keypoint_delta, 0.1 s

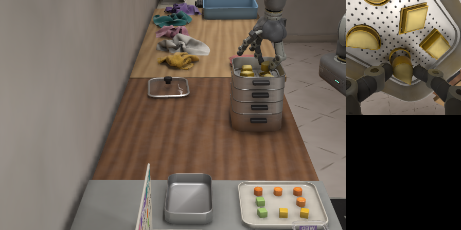R 318 580 1851, -4 97 23, -59 -21 78, 29, tips 0 -28 176, 30 105 171, 0 25 177, -30 104 171. Base. Camera 788, -1 39 92, 100 2 0

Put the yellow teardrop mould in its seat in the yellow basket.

R500500500492496511509503488t500503499i500500500m500495498
